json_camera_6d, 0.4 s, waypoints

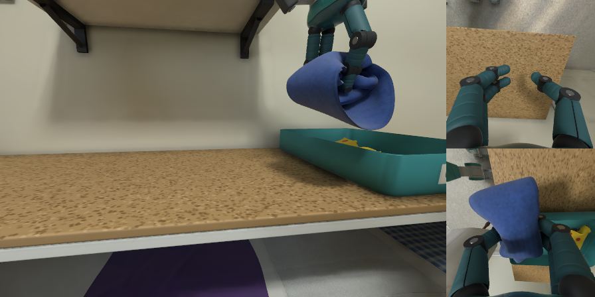R 166 -97 296, 7 99 13, -14 -12 98, 17, tips 0 -22 145, 12 12 146, -12 12 146. L -433 -57 198, 0 98 19, -99 3 -15, 34, tips 0 26 145, 12 -25 146, -12 -25 147. Base. Camera 897, 0 -98 -19
{"right": {"position": [0.166, -0.097, 0.296], "rotation": [-0.988, 0.086, -0.131, -0.140, -0.117, 0.983], "gripper": 0.017, "thumb": [0.000, -0.022, 0.145], "index": [0.012, 0.012, 0.146], "middle": [-0.012, 0.012, 0.146]}, "left": {"position": [-0.433, -0.057, 0.198], "rotation": [0.152, 0.183, -0.971, -0.988, 0.030, -0.149], "gripper": 0.034, "thumb": [0.000, 0.026, 0.145], "index": [0.012, -0.025, 0.146], "middle": [-0.012, -0.025, 0.147]}, "base": [0.000, 0.000, 0.000]}

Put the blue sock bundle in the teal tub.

{"right": {"position": [0.292, -0.093, 0.343], "rotation": [-0.976, 0.173, -0.130, -0.137, -0.028, 0.990], "gripper": 0.015, "thumb": [0.000, -0.021, 0.145], "index": [0.012, 0.010, 0.146], "middle": [-0.012, 0.012, 0.145]}, "left": {"position": [-0.434, -0.057, 0.198], "rotation": [0.152, 0.183, -0.971, -0.988, 0.029, -0.150], "gripper": 0.034, "thumb": [0.000, 0.026, 0.145], "index": [0.012, -0.025, 0.146], "middle": [-0.012, -0.025, 0.146]}, "base": [0.000, 0.000, 0.000]}
